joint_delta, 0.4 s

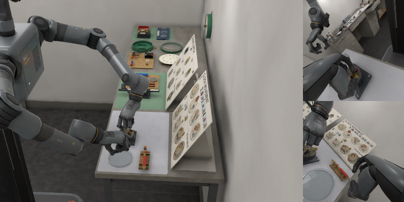R joints 75 86 -121 120 -32 -30 128, 520 -212 112, 29 9 -95, 91 29 31, 11, tips 17 27 107, 26 66 109, 6 43 75, -13 40 66. L joints 60 42 -72 88 107 -61 -69, 511 30 49, 0 1 -100, 41 91 1, 7, tips 18 -29 107, 25 -63 109, 6 -44 74, -13 -40 66. Torso joints 761. Base. Camera 684 -1330 1092, -3 84 -55, 100 5 1

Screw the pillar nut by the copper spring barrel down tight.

R499499500498500501501501t500500500i500500499m500500500r500500499 L475565478602402644735501t500500500i499500500m500500501r500500500
